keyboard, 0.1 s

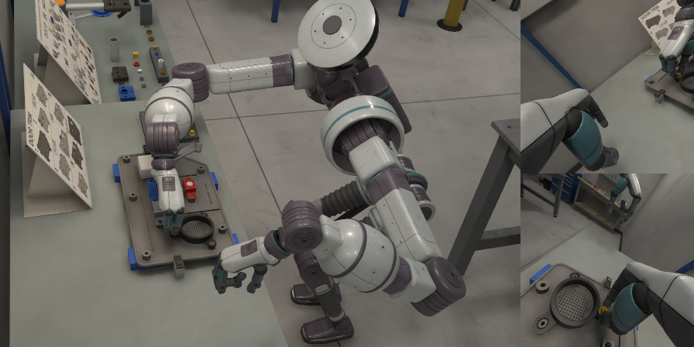R -116 1267 1267, 0 100 0, 18 0 -98, 1, tips 22 42 153, 24 73 155, 9 54 84. L 61 1154 970, -1 100 1, 99 1 12, 29, tips 22 -24 153, 22 -93 155, 9 -54 92. Base. Camera 1348, 6 64 77, 100 -10 0

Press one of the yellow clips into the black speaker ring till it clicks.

R> f2 x1
